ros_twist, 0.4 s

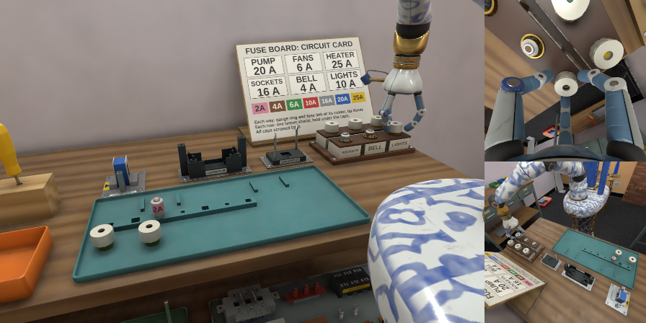R 591 -206 77, 0 1 -100, 31 -95 -1, 46, tips 0 -31 147, 27 15 147, -26 16 146. Base. Camera -110 384 371, 88 -21 -43, -24 -97 -4

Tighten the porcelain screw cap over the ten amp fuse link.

twist: {linear: {x: 0.003, y: 0.001, z: 0.002}, angular: {x: -0.01, y: -0.04, z: 2.06}}
gripper: {position: 0.045}
thumb: {thumb_x: 0.000, thumb_y: 0.000, thumb_z: 0.000}
index: {index_x: 0.000, index_y: 0.000, index_z: 0.000}
middle: {middle_x: 0.000, middle_y: 0.000, middle_z: 0.000}
cmd_vel: {linear: {x: 0.000, y: 0.000}, angular: {z: 0.000}}
